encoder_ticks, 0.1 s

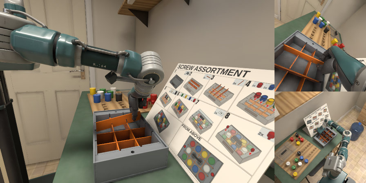R joints 65 75 -74 65 128 -82 -97, 473 -458 946, 1 5 -100, 19 98 6, 0, tips 15 39 124, 16 58 125, 7 44 69, -10 40 61, -21 40 55. Torso joints 738. Base. Camera 284 -881 1162, 42 88 -25, 91 -42 3
2784,2901,1204,2783,3509,1118,945,0,15,39,124,16,58,125,7,44,69,-10,40,61,-21,40,55,738,0,0,2048

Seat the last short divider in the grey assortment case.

2784,2902,1204,2784,3509,1118,946,0,15,36,124,16,60,125,7,44,70,-10,40,62,-21,40,56,739,0,0,2048
